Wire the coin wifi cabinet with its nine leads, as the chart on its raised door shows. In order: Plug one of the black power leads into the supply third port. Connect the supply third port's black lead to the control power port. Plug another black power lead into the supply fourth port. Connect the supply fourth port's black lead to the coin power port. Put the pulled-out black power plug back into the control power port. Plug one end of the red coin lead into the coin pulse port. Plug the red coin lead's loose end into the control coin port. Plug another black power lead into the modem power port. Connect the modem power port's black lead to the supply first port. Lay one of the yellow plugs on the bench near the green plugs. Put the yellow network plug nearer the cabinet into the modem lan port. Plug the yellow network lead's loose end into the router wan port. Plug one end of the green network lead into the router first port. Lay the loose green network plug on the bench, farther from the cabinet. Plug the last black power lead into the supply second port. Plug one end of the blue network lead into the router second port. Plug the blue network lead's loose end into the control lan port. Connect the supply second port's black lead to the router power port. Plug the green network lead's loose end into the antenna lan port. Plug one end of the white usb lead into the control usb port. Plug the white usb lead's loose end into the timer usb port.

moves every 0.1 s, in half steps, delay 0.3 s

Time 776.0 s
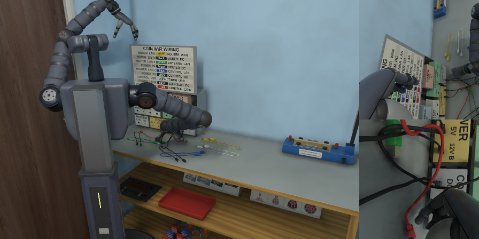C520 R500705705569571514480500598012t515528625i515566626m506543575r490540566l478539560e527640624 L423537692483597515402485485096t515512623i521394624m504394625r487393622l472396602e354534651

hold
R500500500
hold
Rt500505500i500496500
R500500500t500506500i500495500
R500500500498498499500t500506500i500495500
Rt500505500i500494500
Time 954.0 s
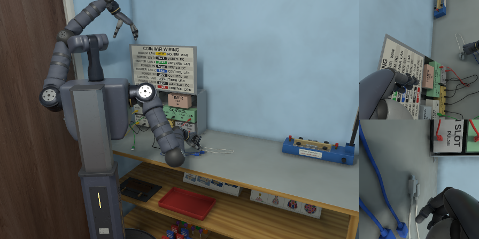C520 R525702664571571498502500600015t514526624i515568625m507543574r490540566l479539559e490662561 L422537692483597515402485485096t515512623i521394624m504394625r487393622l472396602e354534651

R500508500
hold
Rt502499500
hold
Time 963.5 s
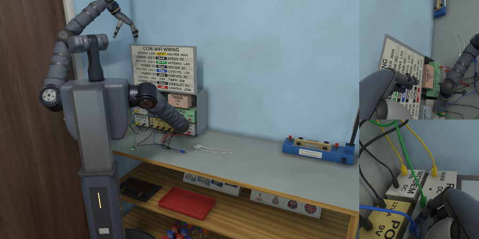C520 R452675754535571562413500549012t516528623i516566625m507544565r490542557l478541552e498656649 L422537692483597515402485485096t515512623i521394624m504394625r487393622l472396602e354534651

R495494493m500500502r500500502l501498503
R490486484m500500502r500500502l501499503
R485470468500510500500r500500502
R481460455498522499500m500500502r500500502l500500502
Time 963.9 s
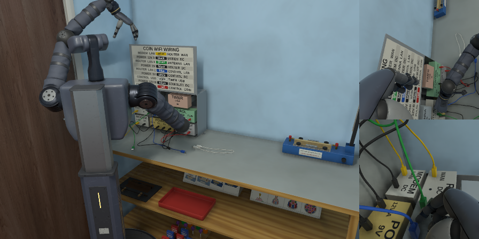C520 R452675754535571562413500549015t515526624i515568625m506544571r490540561l478539556e498656649 L422537692483597515402485485096t515512623i521394624m504394625r487393622l472396602e354534651

R492462442498532499500m500500502r500500502e475526486
R511474435500538500500r500500502
R530492438500540500500
R546508444500540500500
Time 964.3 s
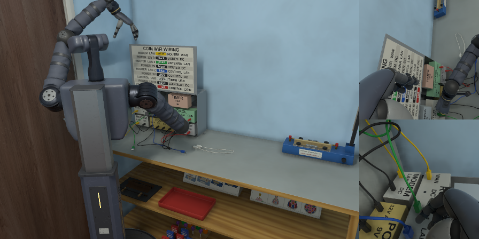C520 R449668746541571558418500558015t515526624i515568625m506543573r490540564l479538559e496659647 L423537692483597515402485485096t515512623i521394624m504394625r487393622l472396602e354534651

R555518449498540499500
R555522452498542499500
R553522451498542499500
R550522448498540499500
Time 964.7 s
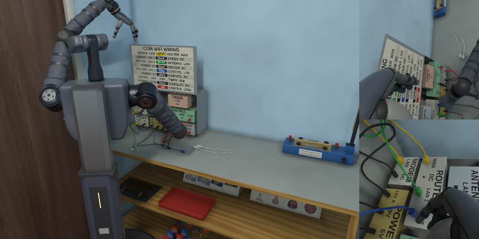C520 R457667733555571544438499579014t515526624i515568625m506543574r490540566l478538560e495664639 L422537692483597515402485485096t515512623i521394624m504394625r487393622l472396602e354534651

R547522446500540497500
R544522443500540497500
R540520439500540500500
R537518436500540500500
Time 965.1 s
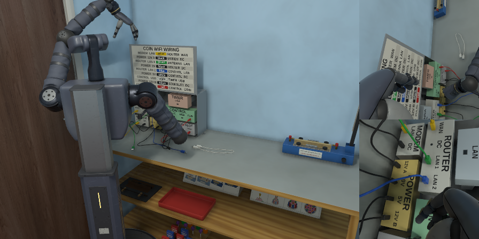C520 R469672722566571526464500593014t515526624i515568625m506543574r490540566l478538560e494668631 L422537692483597515402485485096t515512623i521394624m504394625r487393622l472396602e354534651

R536516434498540499500
R534516434498542499500
R534516434498542499500
R532516433498540499500e464524459
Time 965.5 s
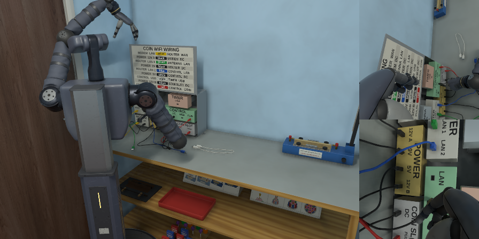C520 R477676708570571506492499600014t515526624i515568625m506543574r490540566l478538560e493671624 L422537692483597515402485485096t515512623i521394624m504394625r487393622l472396602e354534651

R532516433498540499500e444532449
R532518433498540499500e435530446
R534520434498540499500e434524448
R532526435498540499500e434520448
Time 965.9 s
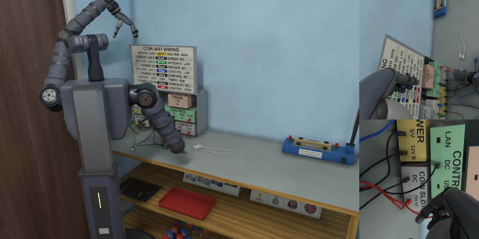C520 R485679693569571485522499598014t515526624i515568625m506543574r490540566l478538560e486676614 L423537692483597515402485485096t515512623i521394624m504394625r487393622l472396602e354534651

R531534443498538499500e452512458
R528540453498536499500
R518536470498528499500
R509528487498516499500
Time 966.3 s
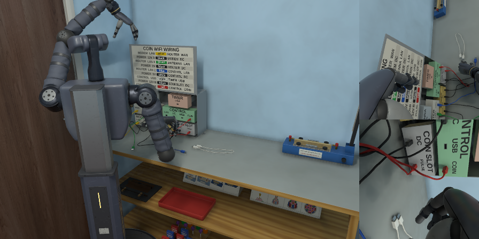C520 R491684678561571466549500587014t515526624i515568625m506543574r490540566l478538560e474680604 L422537692483597515402485485096t515512623i521394624m504394625r487393622l472396602e354534651

R503516497498508499500
hold
hold
hold
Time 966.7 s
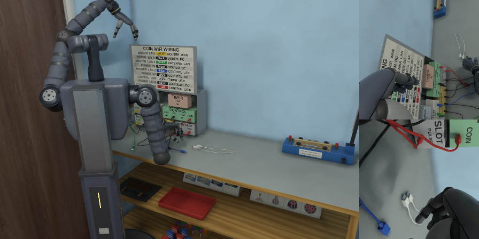C520 R494690672555571455564500577014t515526624i515568625m506543574r490540566l478538560e471681602 L422537692483597515402485485096t515512623i521394624m504394625r487393622l472396602e354534651

hold
hold
R502498501
hold
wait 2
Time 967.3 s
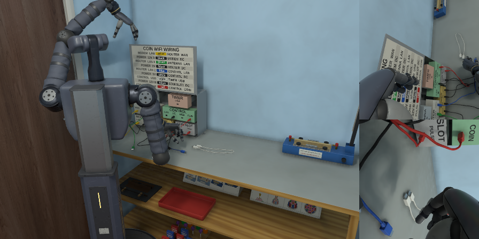C520 R495690672555570455564500577014t515526624i515568625m506543574r490540566l478538560e471681602 L422537692483597515402485485096t515512623i521394624m504394625r487393622l472396602e354534651

R500508500500498500500
R503516497
R507534492500496500500
R508548491502492501500
R509552489500492500500
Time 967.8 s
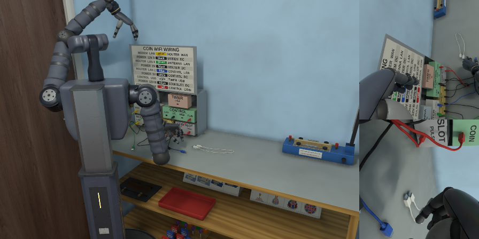C520 R495692672555570455563500577014t515526624i515568625m506543574r490540566l478538560e471681601 L422537692483597515402485485096t515512623i521394624m504394625r487393622l472396602e354534651

R508546491500492500500
R504536495
R503524497502496501500
R500514500
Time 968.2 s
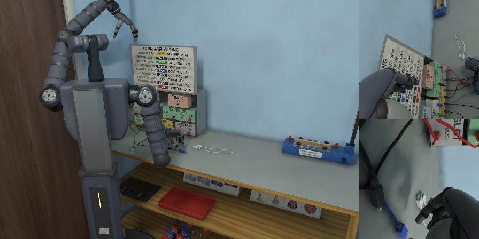C520 R497702670557570458559500581014t515526624i515568625m506543574r490540566l478538560e473680594 L422537692483597515402485485096t515512623i521394624m504394625r487393622l472396602e354534651

R501508498
hold
hold
Rt500499500
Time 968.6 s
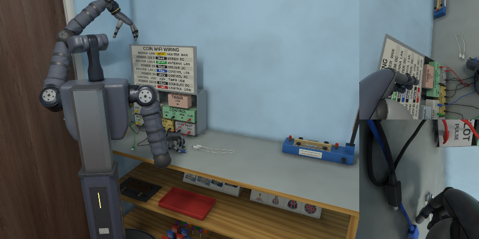C520 R497706670558571459558500582014t515526624i515568625m506543574r490540566l478538560e473679592 L422537692483597515402485485096t515512623i521394624m504394625r487393622l472396602e354534651

hold
Rt500504500i500497500
R498500499500498500500t500505500i500496500
R498500499500496500500i500496500
Rt500505500i500495500
Rt500504500i500495500
Rt501504500i501495500
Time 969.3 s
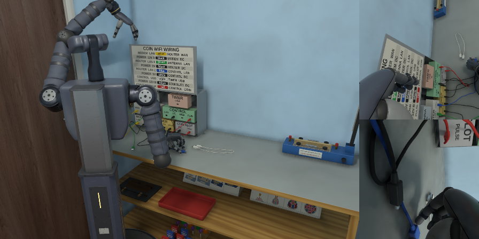C520 R497706670558571460557500582009t514530624i515565625m506543574r490540566l478538560e473679591 L422537692483597515402485485096t515512623i521394624m504394625r487393622l472396602e354534651

Rt501505500i501494500
R500502500t501505498i501494498
R500500500t502516494i503484494m500500497r500500498l501501498
R500494500t503525489i505475488r500500497
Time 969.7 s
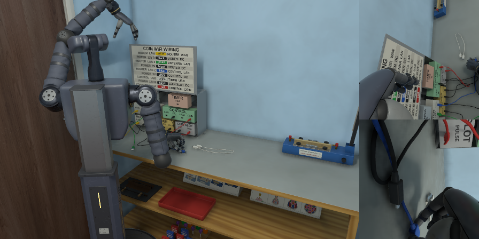C520 R497706670558571460556500583004t515534625i515561626m506543574r490540566l478538560e473679591 L422537692483597515402485485096t515512623i521394624m504394625r487393622l472396602e354534651

R500484500i504476489m500500497l501501497
R499466502499496502500t501515495i502485495m500500497r500500497
R497448503497490503500t501511496i501489496m500500497r500500497l501500498e518496510
R494436510495480506500m500500497l500500498
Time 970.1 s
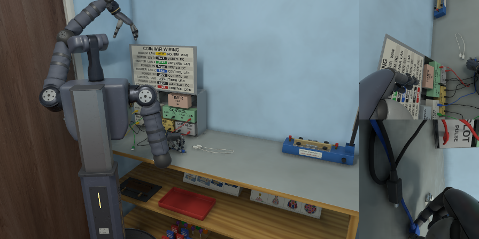C520 R497705670558571460556500583002t515535624i516560625m506544572r490540563l479539557e473679591 L422537692483597515402485485096t515512623i521394624m504394625r487393622l472396602e354534651

R486434519492470509500m500500497r500500497l500500498
R481438528491464511500m500500497l500500498
R477442536490464512500
R473448540491464511500m500500497r500501498l500501498
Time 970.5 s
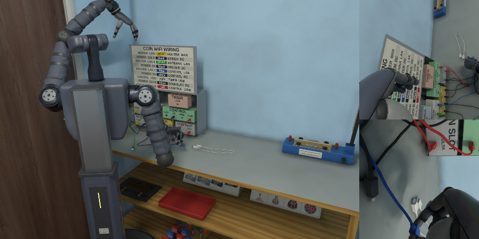C520 R496692673560572466544505590003t514534624i516560625m506544568r490540560l479540555e478679594 L422537692483597515402485485096t515512623i521394624m504394625r487393622l472396602e354534651

R472452544493462508500
R471454546495462509500m500501497r500501498
R469458548495462509500t502513496i502487496r499501499l500501499
R468460549498460506500t503516495i503484495r499501499
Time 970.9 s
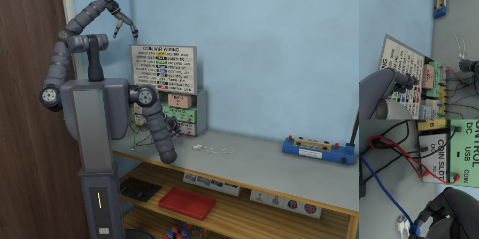C520 R490681681563575478517514598003t514534624i516560625m507544564r490541558l479540552e481678604 L422537692483597515402485485096t515512623i521394624m504394625r487393622l472396602e354534651

R467464551500460506500t503519493i503482493l500501499
R465468552500462506500t503521492i503479491r500501499
R465472552500462506500t503524491i504476490
R464476554502460504500t504526489i505475488
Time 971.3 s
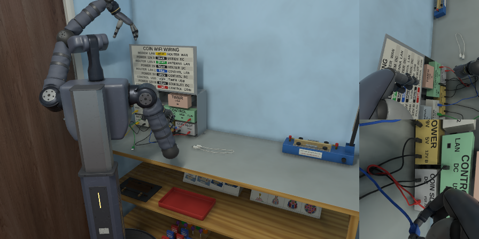C520 R483673693563577495488516598003t515535624i516560625m507545563r490542556l478542551e483677615 L422537692483597515402485485096t515512623i521394624m504394625r487393622l472396602e354534651

R466482555505460504500
R464488556506462502500t504526489r500501500
R464492556506462502500
R464498556509462502500
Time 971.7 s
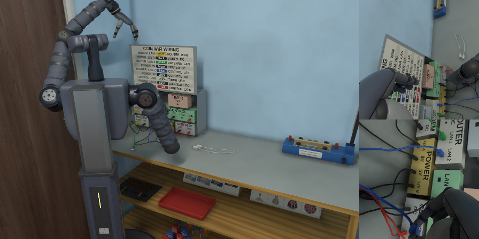C520 R475668705560579514460515590002t515535624i516559625m507545563r490543556l478542551e484675624 L422537692483597515402485485096t515512623i521394624m504394625r487393622l472396602e354534651

R466504558511462502500
R472508560513462501500
R476512561514462502500
R486520562514462502500
